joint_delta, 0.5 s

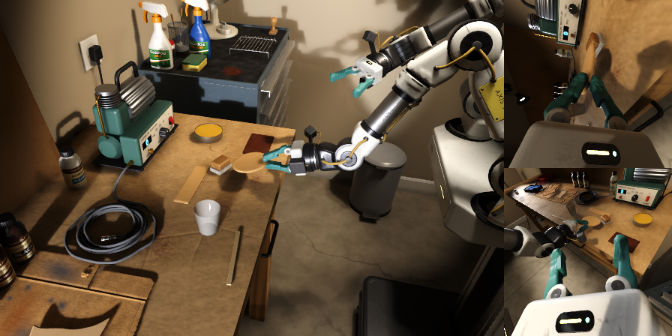R joints 2 -14 3 143 -72 -44 -135, 428 -44 1105, 68 67 -29, 72 -69 10, 72. L joints -32 32 -27 123 4 -45 102, 581 140 964, 96 -1 -28, -28 1 -96, 2. Torso joints 610. Camera 449 905 1500, 18 -79 -59, -97 -24 2

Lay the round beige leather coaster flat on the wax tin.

R500499500501499500501500 L531594571229442704526498
